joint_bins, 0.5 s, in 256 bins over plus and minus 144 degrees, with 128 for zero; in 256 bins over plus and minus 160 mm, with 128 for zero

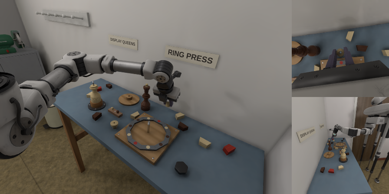R joints -29 94 86 111 113 85 -78, 761 -220 119, 48 -5 -88, -9 -100 0, 23. Torso joints 651. Base. Camera 189 -365 498, 77 36 -52, 45 -89 5

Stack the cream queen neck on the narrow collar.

114 130 124 137 124 132 124 0 128 128 128 128
